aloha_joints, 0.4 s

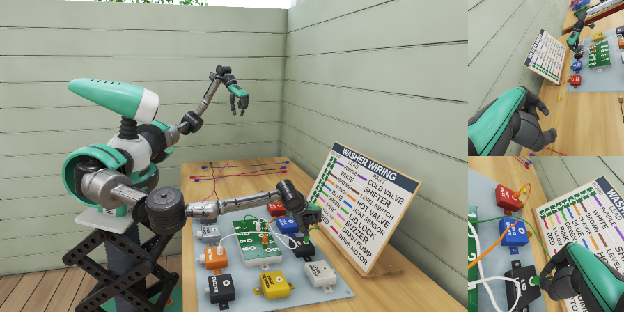R joints 92 26 -76 51 101 -56 -51, 712 -113 77, 22 1 -98, 41 91 10, 0, tips 14 41 122, 17 53 125, 6 44 67, -9 41 60, -21 40 54. L joints 108 74 -43 92 103 -107 -6, 417 386 380, 0 0 -100, -85 52 -1, 15, tips 15 -26 124, 16 -68 126, 6 -44 74, -10 -40 66, -21 -39 60. Torso joints 206. Base. Camera 594 -904 594, -14 94 -32, 99 15 0
[1.880, 1.298, -0.754, 1.605, 1.791, -1.874, -0.103, 0.16, 0.015, -0.026, 0.124, 0.016, -0.068, 0.126, 0.006, -0.044, 0.074, -0.010, -0.040, 0.066, -0.021, -0.039, 0.060, 1.607, 0.452, -1.321, 0.893, 1.771, -0.983, -0.898, 0.00, 0.014, 0.041, 0.122, 0.017, 0.053, 0.125, 0.006, 0.044, 0.067, -0.009, 0.041, 0.060, -0.021, 0.040, 0.054, 0.206, 0.000, 0.000, 0.000]

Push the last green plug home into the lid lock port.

[1.884, 1.284, -0.758, 1.590, 1.780, -1.878, -0.106, 0.16, 0.015, -0.025, 0.124, 0.015, -0.068, 0.126, 0.006, -0.044, 0.074, -0.010, -0.040, 0.066, -0.021, -0.040, 0.060, 1.587, 0.433, -1.324, 0.854, 1.773, -0.980, -0.926, 0.00, 0.016, 0.038, 0.124, 0.017, 0.054, 0.125, 0.006, 0.044, 0.070, -0.010, 0.041, 0.062, -0.021, 0.039, 0.056, 0.205, 0.000, 0.000, 0.000]
